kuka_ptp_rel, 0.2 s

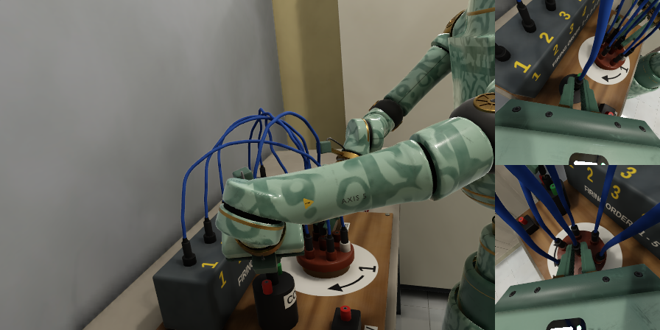R joints 55 -11 -77 76 41 -68 52, 459 238 907, 44 55 -71, 78 -63 0, 13. L joints 64 52 -53 44 148 -107 -64, 541 422 942, 11 -70 -71, -99 -16 0, 13. Torso joints 351. Base. Camera 412 959 1266, 25 -93 -29, -97 -22 -14

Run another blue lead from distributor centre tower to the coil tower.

R: PTP_REL {A1 -0.42, A2 -0.15, A3 -0.40, A4 -1.30, A5 -0.74, A6 1.55, A7 -0.62}
R: GRIP(0.0)
L: PTP_REL {A1 -0.09, A2 -1.15, A3 0.12, A4 -2.26, A5 -0.38, A6 -0.19, A7 -1.32}
L: GRIP(0.3)
